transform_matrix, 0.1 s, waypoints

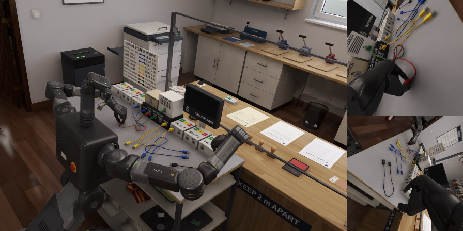R 506 -399 1073, 34 0 -94, 0 100 0, 20, tips 15 22 125, 15 71 126, 7 44 75, -10 40 66, -21 39 60. L 461 389 876, 20 11 -97, -49 87 0, 1, tips 16 -35 124, 16 -57 126, 6 -45 63, -10 -43 56, -22 -42 51. Base. Camera -518 -1075 1941, 62 62 -49, 74 -67 9
right matrix: -0.939 -0.003 0.344 0.506 -0.003 1.000 0.002 -0.399 -0.344 0.001 -0.939 1.073; gripper: 0.020; thumb: 0.015 0.022 0.125; index: 0.015 0.071 0.126; middle: 0.007 0.044 0.075; ring: -0.010 0.040 0.066; little: -0.021 0.039 0.060
left matrix: -0.849 -0.488 0.202 0.461 -0.474 0.873 0.114 0.389 -0.232 0.001 -0.973 0.876; gripper: 0.001; thumb: 0.016 -0.035 0.124; index: 0.016 -0.057 0.126; middle: 0.006 -0.045 0.063; ring: -0.010 -0.043 0.056; little: -0.022 -0.042 0.051
base: 0.000 0.000 0.000

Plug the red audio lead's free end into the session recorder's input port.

right matrix: -0.939 -0.003 0.344 0.507 -0.003 1.000 0.002 -0.399 -0.344 0.001 -0.939 1.072; gripper: 0.022; ring: -0.010 0.040 0.064
left matrix: -0.787 -0.488 0.378 0.460 -0.441 0.873 0.208 0.389 -0.432 -0.003 -0.902 0.875; thumb: 0.016 -0.042 0.122; index: 0.017 -0.051 0.124; middle: 0.006 -0.045 0.064; ring: -0.010 -0.043 0.057; little: -0.021 -0.042 0.052
